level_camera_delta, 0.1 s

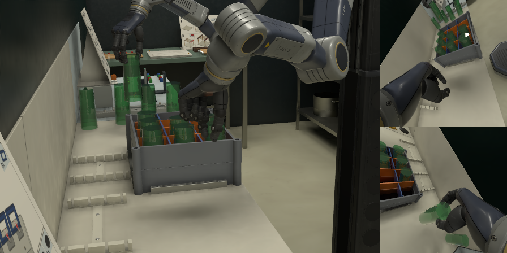R -187 213 1532, 0 100 0, -65 0 -76, 41, tips 15 20 124, 24 76 125, 6 75 125, -10 42 56, -22 42 51. L 28 283 945, 0 100 0, 57 0 -82, 5, tips 15 -32 124, 16 -61 125, 6 -43 74, -10 -40 66, -21 -39 60. Base. Camera 475, -1 27 96, 100 3 0

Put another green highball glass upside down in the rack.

R530500453500500500486t502519496i499489498m500492498r500500500l501500500 L500500500500500500499t500500500i499501500m500500500r500500500l500500500 B500500500
